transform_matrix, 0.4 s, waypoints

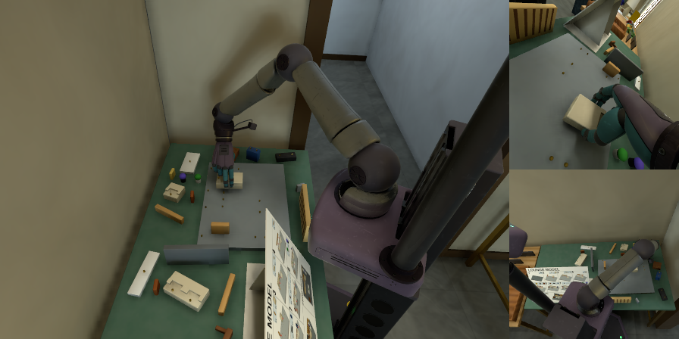R 514 -96 55, -4 -1 -100, -47 88 1, 53, tips 16 13 124, 24 81 125, 6 81 125, -10 43 56, -22 42 50. Base. Camera 74 635 889, 31 -66 -68, -89 -46 4
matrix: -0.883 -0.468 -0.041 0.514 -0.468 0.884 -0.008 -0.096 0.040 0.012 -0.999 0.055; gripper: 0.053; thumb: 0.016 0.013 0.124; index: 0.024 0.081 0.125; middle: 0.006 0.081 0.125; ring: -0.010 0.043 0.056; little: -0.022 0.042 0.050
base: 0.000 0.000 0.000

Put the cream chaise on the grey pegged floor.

matrix: -0.887 -0.461 -0.032 0.513 -0.461 0.888 -0.009 -0.096 0.032 0.007 -0.999 0.047; gripper: 0.038; thumb: 0.018 0.037 0.120; index: 0.023 0.070 0.124; middle: 0.006 0.069 0.123; ring: -0.010 0.044 0.055; little: -0.021 0.041 0.051
